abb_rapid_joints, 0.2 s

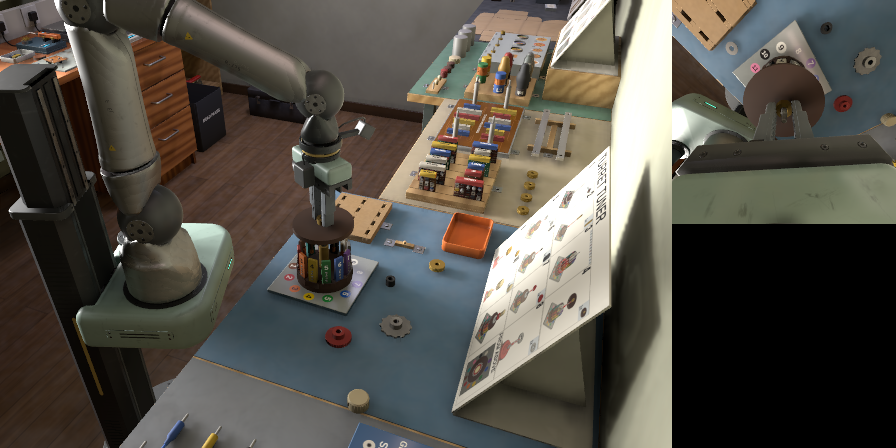R joints 2 -8 -3 125 0 62 -43, 364 -28 146, 0 0 -100, 63 -78 0, 20. Torso joints 370. Base. Camera 433 -862 703, -5 82 -57, 100 5 -1
MoveAbsJ [1.6,-7.6,-3.2,125.1,-0.2,62.2,-43.4], vmax, fine, tool0;
g_MoveTo 19.9;
Set_torso [370.5];
Set_base [0.0,0.0,0.0];

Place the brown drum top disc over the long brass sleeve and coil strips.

MoveAbsJ [1.6,-5.8,-3.3,128.0,-0.1,57.6,-43.5], vmax, fine, tool0;
g_MoveTo 15.5;
Set_base [0.1,0.1,0.0];
